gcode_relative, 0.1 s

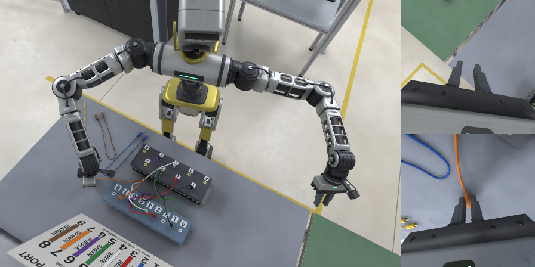R 505 -349 24, 10 -26 -96, 94 34 0, 12. L 450 592 227, 48 12 -87, 24 -97 0, 26. Base. Camera 717 92 1102, -46 0 -89, -19 98 9

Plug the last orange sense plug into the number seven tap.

T1 G91 G1 X-1.7 Y2.2 Z24.9 A1.1 B-0.2 C0.1 S0.0
